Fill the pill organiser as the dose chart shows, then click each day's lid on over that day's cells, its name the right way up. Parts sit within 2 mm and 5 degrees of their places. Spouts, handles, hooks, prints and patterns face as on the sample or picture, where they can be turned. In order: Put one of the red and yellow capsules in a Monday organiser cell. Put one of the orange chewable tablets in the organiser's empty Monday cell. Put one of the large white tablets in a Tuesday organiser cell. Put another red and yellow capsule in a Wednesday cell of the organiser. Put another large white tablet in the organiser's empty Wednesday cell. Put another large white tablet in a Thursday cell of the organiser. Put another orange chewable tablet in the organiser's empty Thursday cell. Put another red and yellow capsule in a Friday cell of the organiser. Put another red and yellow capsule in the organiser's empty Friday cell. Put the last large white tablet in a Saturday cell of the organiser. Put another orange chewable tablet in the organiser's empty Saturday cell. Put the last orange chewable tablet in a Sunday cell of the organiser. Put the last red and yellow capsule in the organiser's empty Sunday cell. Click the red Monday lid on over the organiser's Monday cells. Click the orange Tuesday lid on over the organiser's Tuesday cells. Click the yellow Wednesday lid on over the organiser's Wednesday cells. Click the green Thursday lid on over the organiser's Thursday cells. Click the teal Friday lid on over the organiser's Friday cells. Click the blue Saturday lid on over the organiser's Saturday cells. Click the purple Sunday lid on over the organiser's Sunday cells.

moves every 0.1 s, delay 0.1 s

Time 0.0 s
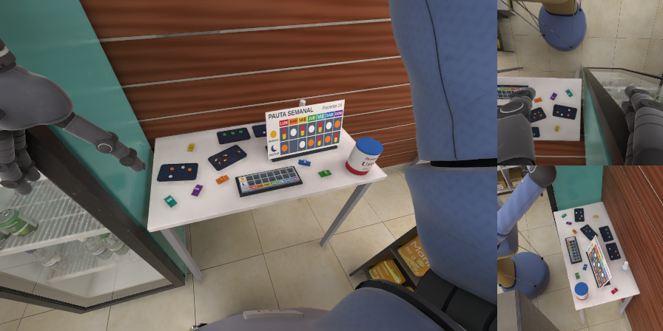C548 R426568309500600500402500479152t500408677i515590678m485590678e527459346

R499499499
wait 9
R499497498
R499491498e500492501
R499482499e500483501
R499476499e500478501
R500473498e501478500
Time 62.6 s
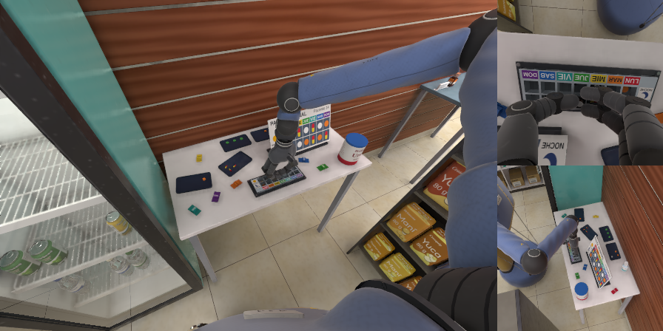C548 R533667387500600500408500461002t500487659i515509660m485512661e626533365

Rt500496500i500504500m500504500
Rt500494500i500508500m500506500
Rt500493500i500510500m500508500
hold
Rm500503500
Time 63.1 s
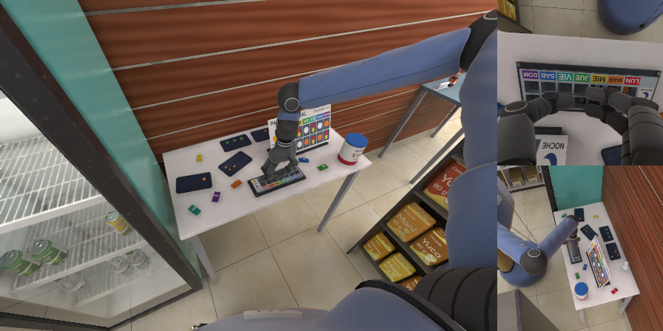C548 R533667387500600500408500461018t500479659i515519660m485520660e626533365

hold
hold
hold
R490495498500499500500t500504500i500496500m500496500
R480492498500497500500t500503500i500499500m500499500
R465492498500494500500
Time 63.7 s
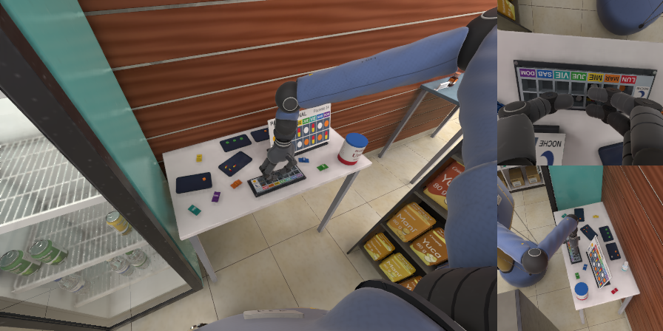C548 R530666387500600500409500459018t500479659i515520660m485520660e625533365

R452494498500493500500t500499500i500499500m500499500e459496520
R444495498500492499500t500500499e450495523
R442496498500491500500e447498521
R441497497500491500500t500501500m500499499e447501519
R442499497501491500500e446503517
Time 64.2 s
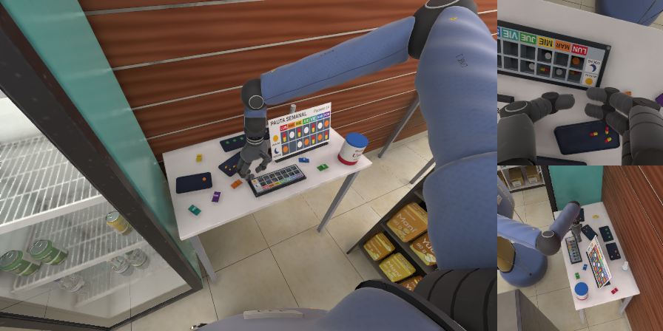C548 R503663387500600499416500446016t500480658i515519660m485519660e602530376

R442499497501491501500m500499500e447504514
R441500497500491501500i500499500m500499500e447504511
R442501497500491500500e447506509
R443501498500491500500e446504506
R447502498500492501500t500501500e451505504
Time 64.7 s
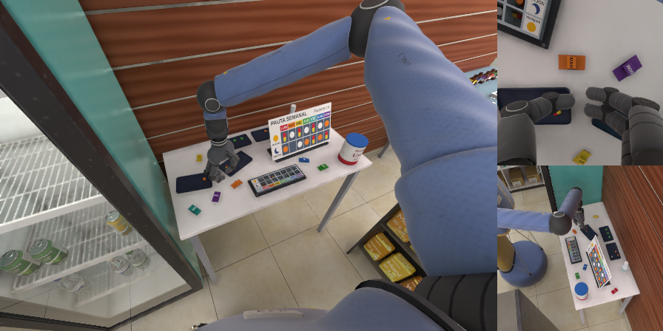C548 R472664386501600500426500433015t500480658i515518660m485517660e571531383

R454504497501493501500e457507502
R465505498501495501500
R476505498501497501500
R487503499i500499500
R495502499500499500500
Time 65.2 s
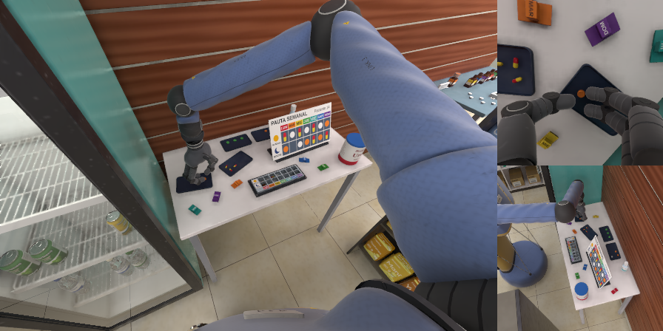C548 R452667386500600500433500426014t500481658i515518660m485517660e550533384

hold
hold
hold
hold
hold
hold
R500499499
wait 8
R499502499
R499504499
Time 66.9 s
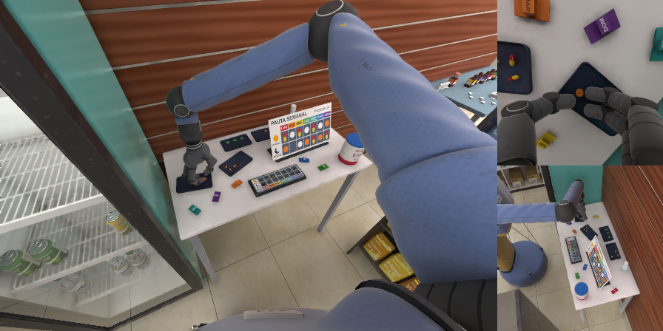C548 R452667386500600500433500425013t500481658i515517660m485517660e549534384

R500505499
R500504499t500504500i500496500m500496500
R499502499
R499501499t500504500i500495500m500495500
Rt500504500i500495500m500495500
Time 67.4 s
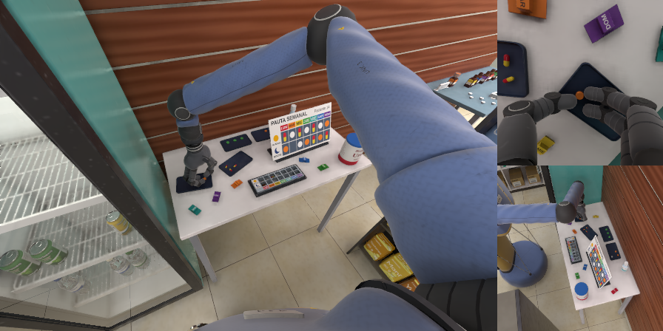C548 R452670386500600500433500425008t500484658i515514660m485515660e548536385

Rt500499500i500501500m500495500
Ri500501500m500495500
Rt500500499i500499500m500501500
Rt500502500i500498500m500501500
hold
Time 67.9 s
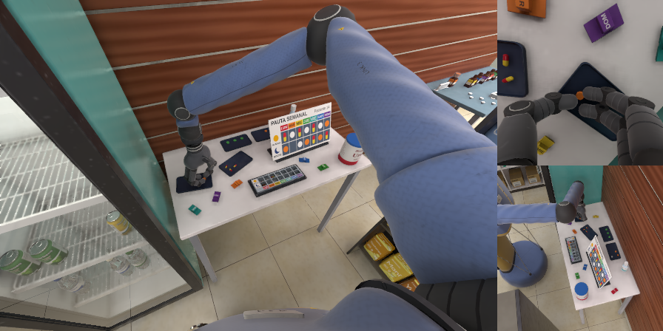C548 R452670386500600500433500425004t500485658i515513660m485509660e548536385

hold
Rt500502499i500497499
R500498500
R500496499
R499492499
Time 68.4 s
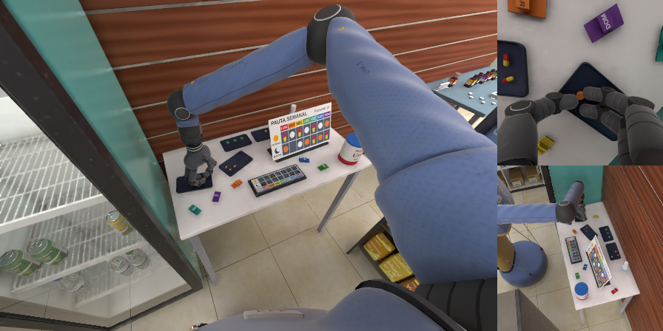C548 R452670386500600500433500425003t500485658i515513660m485510660e548536385

R499489499
R499491499
hold
hold
hold
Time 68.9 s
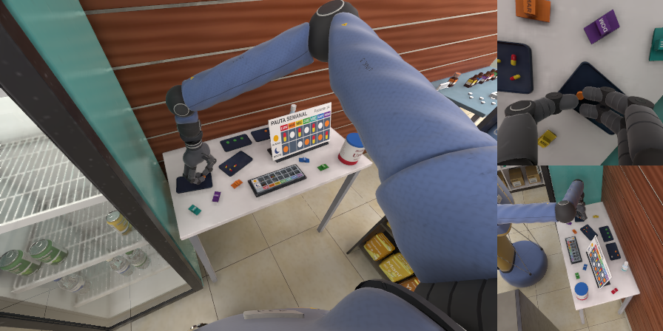C548 R452667386500600500433500425003t500485658i515513660m485510660e549534384

R507496501500501500500
R516493504500502500500i500498500e516495500
R529491508500504500500e530494500
R540492511500506500500e539495499
R547494511500508500500t500501500i500498499e547498498
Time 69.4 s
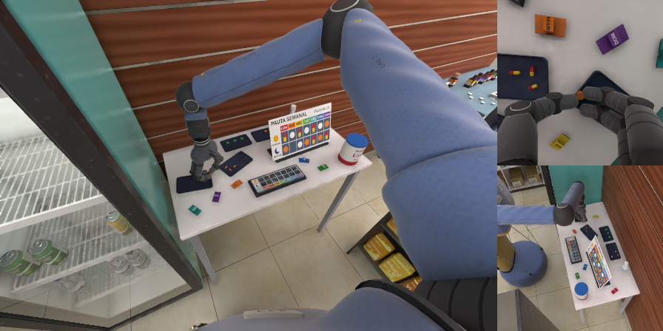C548 R461665389500600500430500429004t500485658i515513661m485510660e556532384

R549495509500508500500e548499496
R550496507500508500500e548500494
R550497504500508499500e548498492
R551497501500508499500e548498490
R551498499500507499500
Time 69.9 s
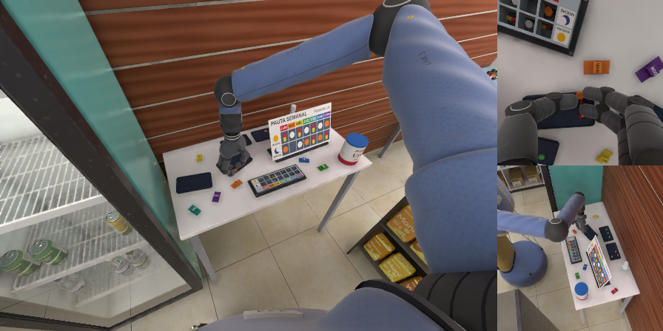C548 R488663393499600500420500440004t500485659i515513660m485510660e582530381

R551499497500507499500
R550500495500508499500
R550500492500508500500e548502482
R548500490500508500500e545502481
R544501488500507499500e543504481
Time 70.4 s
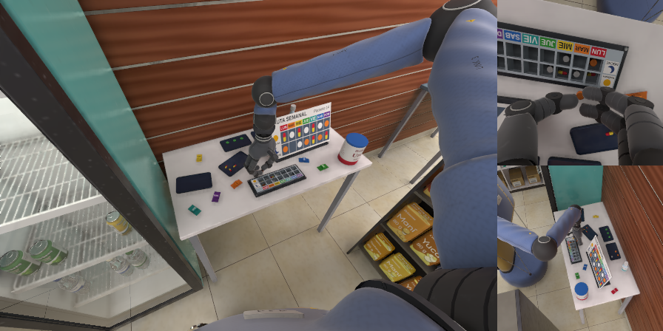C548 R517663390499600500412500452004t500485659i515513660m485510660e609530373

R538503488500506499500e537504482
R529504490500504499500
R520503493499503499500
R510503495
R503502497500501500500
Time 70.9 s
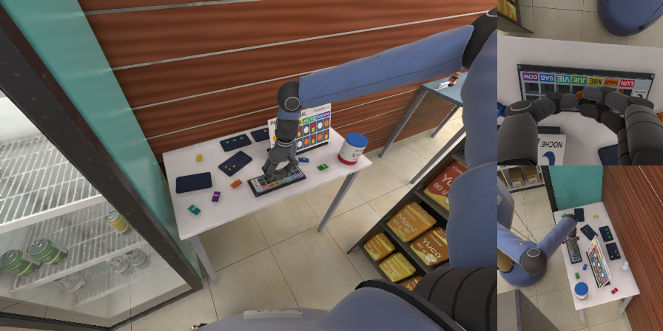C548 R533665386500600500408500460004t500485659i515513660m485510660e626532365

R500500499
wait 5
R499498499
hold
hold
hold
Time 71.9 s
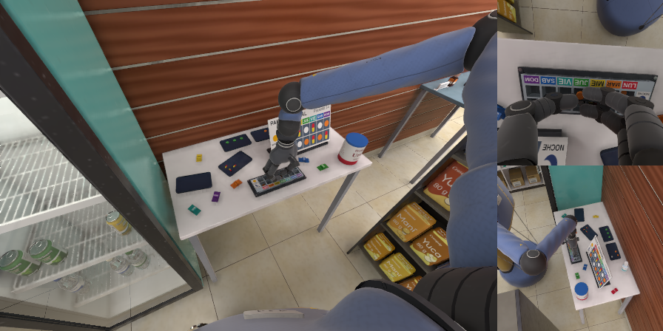C548 R534666385500600500408500461004t500485659i515513660m485510660e628532364

R499500499
R499501499i500499499
Rt500501500i500499500
Rt500499500i500501500m500501500
Rt500497500i500502500m500503500
Rt500496500i500504500m500504500
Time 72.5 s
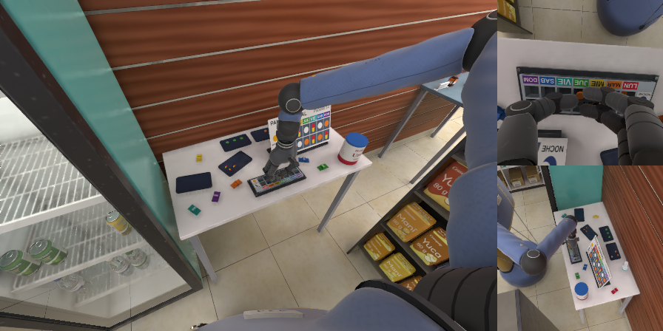C548 R533666385500600500408500461004t500485659i515513661m485510660e627533364

R499499499t500492500i500508500m500510500
Rt500494500
hold
Rt500498500
Rt500499500
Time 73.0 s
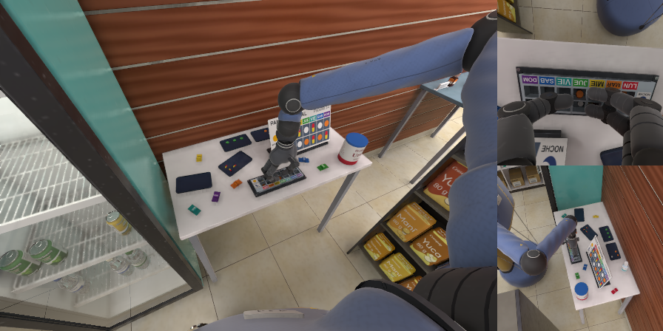C548 R533666385500600500408500461021t500477659i515521660m485520660e627533364

hold
hold
hold
R494495501501503500500t500502499i500499499
R486492504501508500500
R475491508502515500500
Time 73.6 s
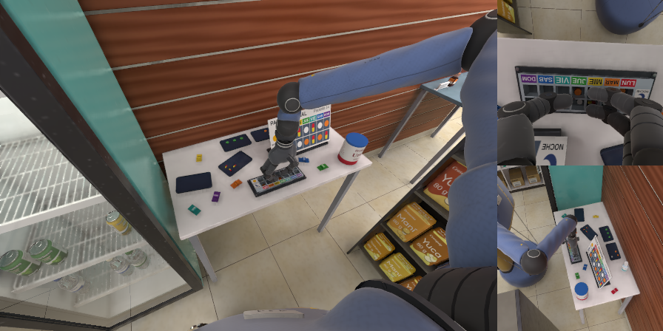C548 R532665386500600501407500464021t500477658i515521660m485521660e627533365

R467493512502520500500t500503500i500497500m500497500e473499515
R461495514503523501500t500501500i500499500m500499500e467500517
R459496515503525501500
R459498515503526500500
R459499515504525500500m500499500
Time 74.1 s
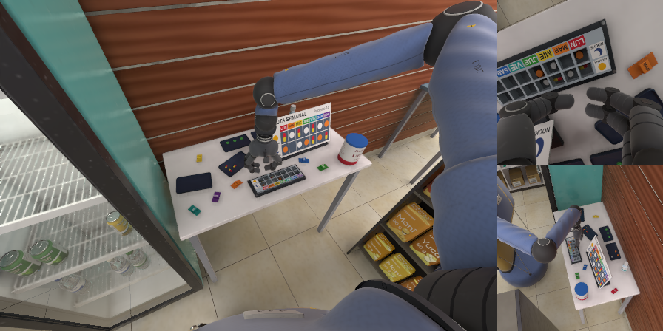C548 R513664394500600505400500504018t500479658i515519660m485520660e611533373

R458500515504525500500i500499500e455507516
R459501514503525499500e453507515
R462503513503523499500t500502501i500498501m500498501e455508513
R467504512503520499500t500501500i500500501m500499500e461510510
R475504509503515500500t500502500i500499500m500499500e471508506
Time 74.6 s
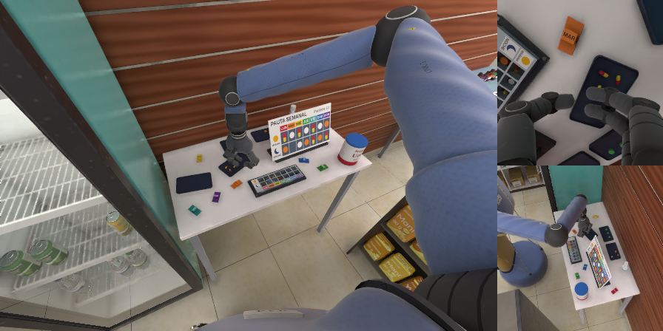C548 R492665402506599509413501548016t500480659i515518660m485518660e586536381

R483505505502510500500e480508504
R491503503501505500500t500499500
R496501500501502500500t500500499i500499500m500499500
R499501499t500501500
Rt500501500
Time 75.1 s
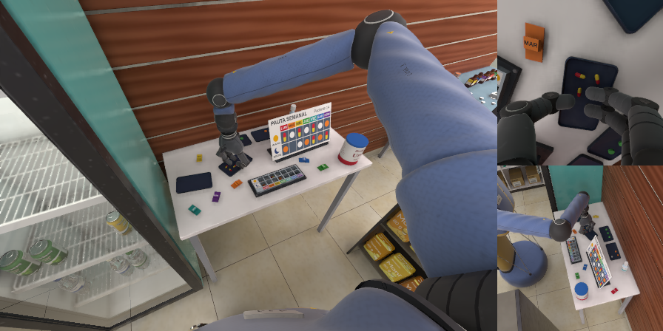C548 R486667405507599510420500560014t500481658i515517660m485517660e576538383

hold
hold
R501500499500505500500
R501502498500509500500
R500503498500506500500
R500502499500502500500
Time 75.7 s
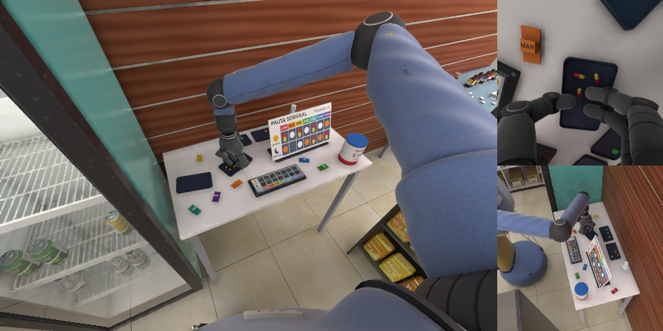C548 R486668405508599509424500565013t500481658i515517660m485517660e576539384

R500501499
hold
Rt500504500i500496500m500496500
Ri500495500m500495500
Rt500504500i500495500m500495500
